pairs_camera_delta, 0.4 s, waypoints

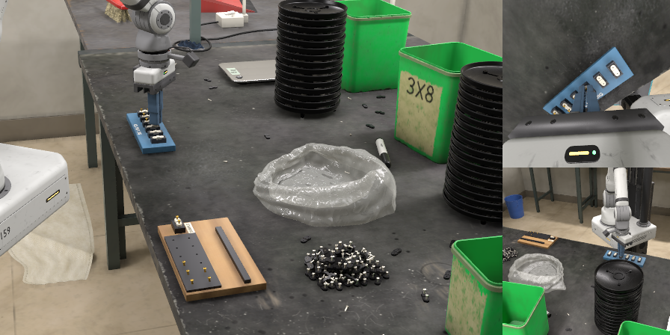R -207 -107 1612, -4 91 41, -31 38 -87, 4. Camera 1385, 3 -91 -42

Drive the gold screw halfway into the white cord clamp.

position x=+0 y=+2 z=+1 rotation rx=-1.8 ry=+48.0 rz=+21.7 grip=-3
